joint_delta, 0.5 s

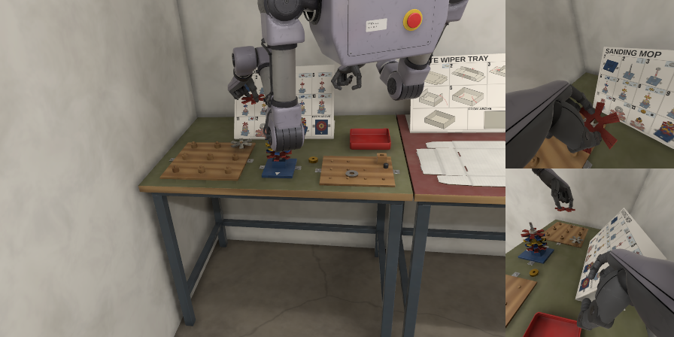R joints 20 -3 100 41 -111 -30, 462 -119 973, -37 18 -91, 53 85 -5, 21, tips 16 21 109, 23 71 109, 5 43 74, -11 40 66, -27 38 59. L joints -6 2 132 1 -85 41, 434 260 1013, 18 -37 -91, -86 -51 4, 18, tips 15 -23 124, 22 -67 125, 5 -45 63, -12 -43 55, -28 -40 51. Torso joints 553. Base. Camera -989 474 1494, 87 -12 -47, -18 -98 -10

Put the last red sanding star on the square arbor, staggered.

R499501501501500500499t500500500i500500500m500500500r500500500l500500500 L500499500501499500485t503485497i499514496m500500500r500500500l500500500 B478465538
